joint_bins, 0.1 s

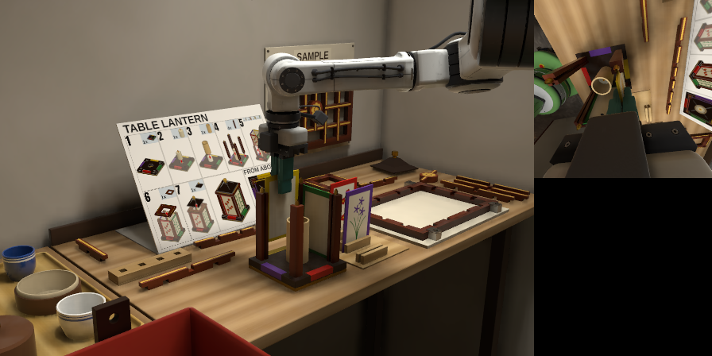R joints 99 77 -98 113 75 -88 -33, 654 -374 167, 0 0 -100, 74 -67 1, 6. Torso joints 520. Base. Camera 529 757 511, 13 -95 -28, -99 -14 0

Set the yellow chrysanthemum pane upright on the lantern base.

128 126 126 126 125 130 127 1 128 128 128 128
